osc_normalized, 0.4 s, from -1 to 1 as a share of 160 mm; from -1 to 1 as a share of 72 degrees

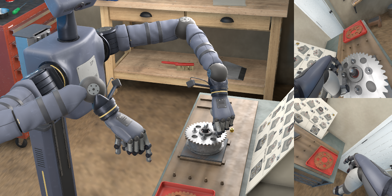R 460 -323 1102, 0 0 -100, 100 0 0, 56, tips 15 -1 125, 15 95 126, 6 44 74, -10 40 65, -22 39 59. L 590 85 951, 0 0 -100, -48 88 0, 14, tips 18 -26 107, 18 -66 108, 7 -45 64, -10 -41 57, -22 -41 52. Base. Camera 939 -1207 1826, -38 79 -48, 91 42 -4

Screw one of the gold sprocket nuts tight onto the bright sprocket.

[0.000, 0.000, 0.000, 0.000, 0.000, 0.000, -0.17, 0.000, 0.000, 0.000, 0.000, 0.000, 0.000, 0.000, 0.000, 0.000, 0.000, 0.000, 0.000, 0.000, 0.000, 0.000, 0.000, -0.001, 0.304, 0.000, 0.000, 0.000, 0.63, 0.001, -0.001, -0.010, 0.000, 0.000, 0.000, 0.000, 0.000, 0.032, 0.001, -0.003, 0.020, -0.001, 0.008, 0.024, 0.000, 0.000, 0.000]
